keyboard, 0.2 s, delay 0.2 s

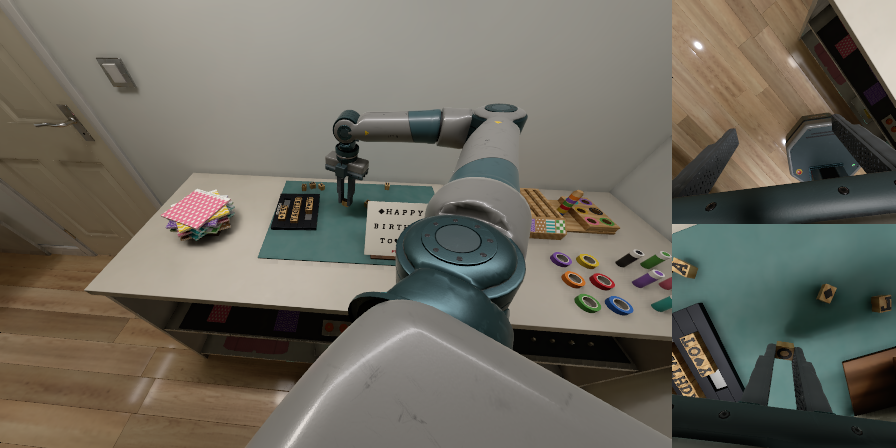R 35 512 613, 1 100 0, 87 0 -49, 23. L -556 326 40, 0 100 0, 57 0 82, 128. Base. Head -55 46. Camera 589, 0 72 70, 100 0 0

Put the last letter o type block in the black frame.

R> a39 f5 s5 q8 x6
